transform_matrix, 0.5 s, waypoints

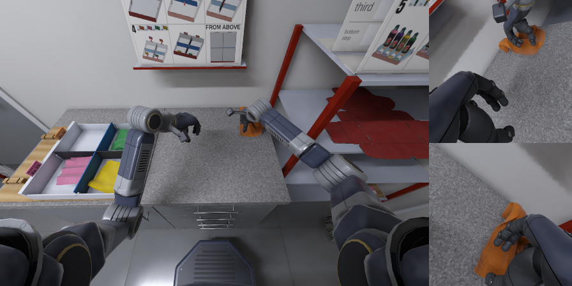R 663 -147 63, 2 0 -100, 100 -3 2, 41, tips 15 19 125, 24 75 126, 6 75 126, -10 40 66, -22 40 59. L 523 91 151, 10 -7 -99, -81 58 -13, 30, tips 15 -25 125, 24 -69 126, 6 -69 126, -10 -40 66, -22 -39 60. Base. Head 0 52. Camera 110 0 636, 61 0 -79, 0 -100 0
right matrix: 0.026 0.999 0.022 0.663 1.000 -0.026 -0.001 -0.147 0.000 0.022 -1.000 0.063; gripper: 0.041; thumb: 0.015 0.019 0.125; index: 0.024 0.075 0.126; middle: 0.006 0.075 0.126; ring: -0.010 0.040 0.066; little: -0.022 0.040 0.059
left matrix: -0.583 -0.806 0.104 0.523 -0.812 0.578 -0.074 0.091 -0.001 -0.128 -0.992 0.151; gripper: 0.030; thumb: 0.015 -0.025 0.125; index: 0.024 -0.069 0.126; middle: 0.006 -0.069 0.126; ring: -0.010 -0.040 0.066; little: -0.022 -0.039 0.060
base: 0.000 0.000 0.000
head: 0.000 0.908

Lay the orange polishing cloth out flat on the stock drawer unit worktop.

right matrix: 0.077 0.997 0.004 0.682 0.997 -0.077 -0.001 -0.162 -0.001 0.004 -1.000 0.038; gripper: 0.046; thumb: 0.015 0.016 0.125; index: 0.024 0.076 0.126; middle: 0.006 0.077 0.126; little: -0.021 0.039 0.059
left thumb: 0.015 -0.024 0.125; little: -0.021 -0.039 0.060
